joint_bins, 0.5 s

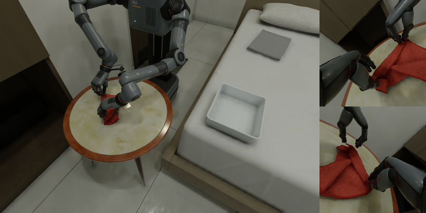R joints 88 35 -101 89 -142 57 -80, 612 -2 599, 20 0 -98, 98 0 20, 0, tips 16 38 124, 24 51 125, 6 50 125, -13 48 121. L joints 43 27 -21 67 71 -64 -45, 705 143 614, 9 -15 -98, -50 85 -18, 34, tips 17 -22 124, 26 -72 125, 6 -72 124, -15 -72 121. Torso joints 402. Camera 1031 610 1285, -57 -29 -77, -49 87 3

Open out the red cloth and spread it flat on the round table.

128 128 128 128 128 128 128 0 128 128 128 128 128 128 128 128 128 128 128 128 86 151 125 213 113 104 165 89 128 128 128 128 128 128 128 128 128 128 128 128 128
